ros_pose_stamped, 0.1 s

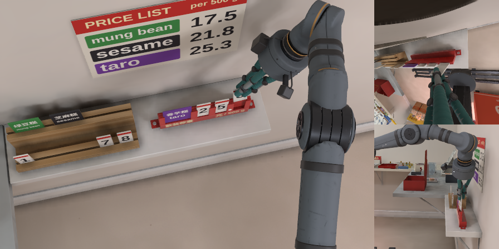R 691 -102 142, 4 47 -88, 42 -81 -41, 8. Base. Camera 247 193 1300, 33 -11 -94, -31 -95 1
pose: {position: {x: 0.6913, y: -0.1016, z: 0.1424}, orientation: {x: -0.949, y: -0.203, z: -0.072, w: 0.230}}
gripper: {position: 0.0084}
base: {forward: 0.0000, left: 0.0000, turn_left: 0.000}

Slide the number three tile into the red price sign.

pose: {position: {x: 0.6924, y: -0.0998, z: 0.1404}, orientation: {x: -0.949, y: -0.203, z: -0.074, w: 0.229}}
gripper: {position: 0.0005}
